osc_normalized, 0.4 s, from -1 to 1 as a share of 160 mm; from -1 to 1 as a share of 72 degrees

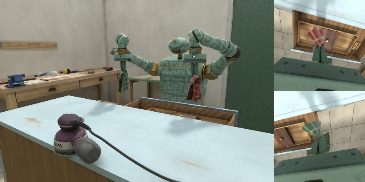R 585 -244 338, 0 0 -100, 1 -100 0, 3. L 579 240 336, 0 0 -100, -2 -100 0, 3. Base. Camera 1589 522 486, -82 -53 -22, -54 84 -2

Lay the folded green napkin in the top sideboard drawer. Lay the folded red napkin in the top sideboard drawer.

[0.000, 0.000, 0.000, 0.000, 0.000, 0.000, 1.00, 0.000, 0.000, 0.000, 0.000, 0.000, 0.000, 0.91, -0.119, 0.554, -0.012]
